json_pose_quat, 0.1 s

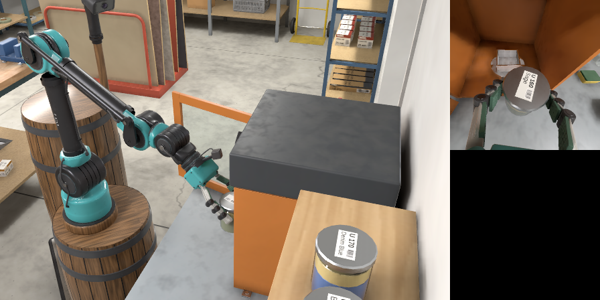R 741 292 1057, 67 41 -62, 52 -85 0, 75. Camera 1554 -138 1860, -75 37 -55, 45 89 -1
{"arm": {"position": [0.741, 0.292, 1.057], "rotation": [0.120, -0.865, -0.244, -0.421], "gripper": 0.075}}

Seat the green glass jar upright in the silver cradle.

{"arm": {"position": [0.769, 0.336, 1.057], "rotation": [0.132, -0.858, -0.269, -0.418], "gripper": 0.066}}
